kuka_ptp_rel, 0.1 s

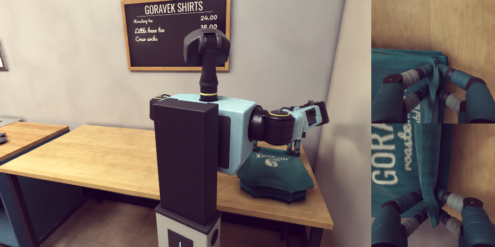R joints 89 23 -112 49 106 -82 9, 576 -239 81, -16 -4 -99, 96 23 -17, 3, tips 18 -13 129, 19 7 128, -19 9 129, -19 -11 130. L joints 82 -8 -98 38 -81 84 59, 526 -34 81, -16 -4 -99, 96 24 -17, 2, tips 19 12 129, 19 -6 127, -19 -9 129, -19 8 128. Torso joints 710. Base. Camera -666 -364 668, 79 51 -34, 53 -85 -3

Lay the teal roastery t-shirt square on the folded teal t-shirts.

R: PTP_REL {A1 0.59, A2 0.98, A3 -0.17, A4 2.28, A5 -0.63, A6 1.00, A7 1.34}
R: GRIP(43.2)
R: SET_thumb({thumb_x -0.8, thumb_y -6.5, thumb_z 1.0})
R: SET_index({index_x 0.0, index_y 9.2, index_z 1.1})
R: SET_middle({middle_x 0.0, middle_y 9.6, middle_z 1.1})
R: SET_ring({ring_x 0.0, ring_y -10.3, ring_z 1.0})
L: PTP_REL {A1 0.34, A2 0.68, A3 -0.21, A4 1.68, A5 -0.40, A6 -0.59, A7 0.99}
L: GRIP(43.8)
L: SET_thumb({thumb_x 0.1, thumb_y 7.5, thumb_z 1.2})
L: SET_index({index_x 0.0, index_y -9.4, index_z 1.1})
L: SET_middle({middle_x 0.0, middle_y -10.4, middle_z 1.1})
L: SET_ring({ring_x 0.0, ring_y 9.4, ring_z 1.1})
